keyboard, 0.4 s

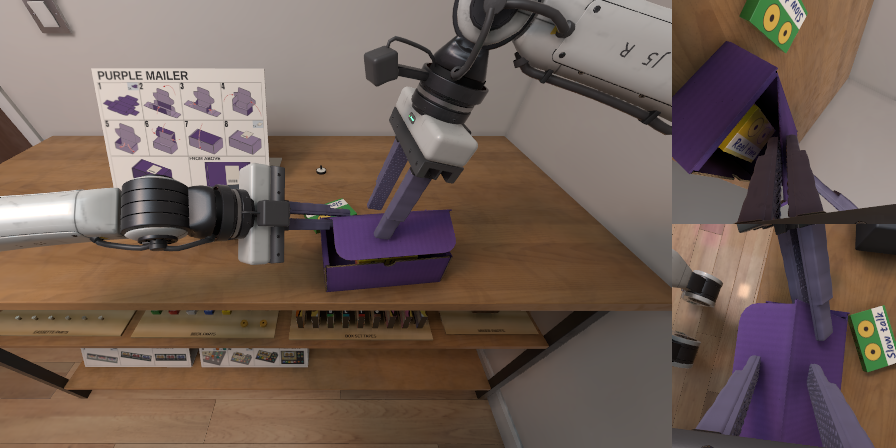R 68 262 301, -26 96 4, -8 -7 99, 51. L 8 294 331, 78 44 45, 0 -72 70, 7. Base. Head 6 43. Camera 417, 0 68 73, 100 0 0

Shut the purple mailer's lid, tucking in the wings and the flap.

R> f23 w13 i5 x1 L> f2 s2 i2 x6
